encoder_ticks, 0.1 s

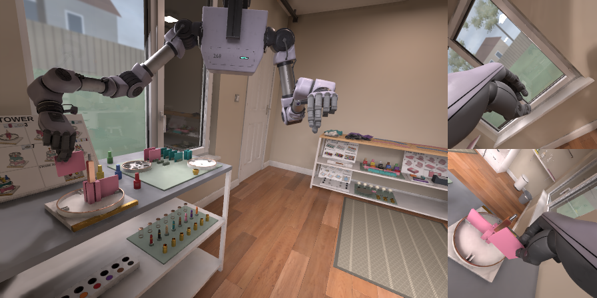R joints 18 39 71 72 -75 -82, 505 -486 173, 16 -7 -99, 46 89 1, 0, tips 15 41 124, 21 54 125, 5 53 125, -12 43 56, -28 40 51. L joints -9 18 128 31 -47 -20, 502 259 332, 56 -10 -82, -72 42 -55, 16, tips 15 -31 125, 22 -62 125, 5 -62 125, -11 -40 66, -27 -38 60. Torso joints 667. Base. Camera 1096 26 390, -97 -3 -24, -5 100 8
2247,2491,2855,2864,1197,1118,0,15,41,124,21,54,125,5,53,125,-12,43,56,-28,40,51,1951,2249,3502,2395,1512,1819,16,15,-31,125,22,-62,125,5,-62,125,-11,-40,66,-27,-38,60,667,0,0,2048

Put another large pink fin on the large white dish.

2292,2448,2807,2848,1207,1042,0,19,69,109,19,35,117,5,41,118,-12,43,56,-27,39,51,1951,2249,3502,2396,1512,1819,16,15,-31,125,22,-63,125,5,-62,125,-12,-40,66,-27,-38,60,667,0,0,2048
